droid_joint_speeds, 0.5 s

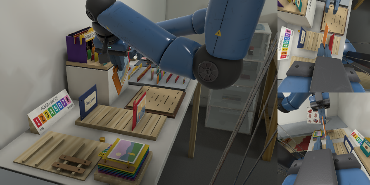R joints 5 26 47 75 -107 -112, 504 -46 222, -27 95 -15, 96 28 3, 18. L joints -1 1 112 31 -99 -64, 468 93 231, 17 -51 -84, -96 -28 -3, 4. Torso joints 830. Base. Camera -43 731 509, 51 -75 -42, -82 -57 0

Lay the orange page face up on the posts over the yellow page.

[-0.19, -0.10, 0.11, 0.07, 0.18, 0.06, 0.80, 0.07, -0.03, 0.06, 0.13, -0.02, -0.01, 1.00, 0.000, 0.000, 0.000, 0.000]
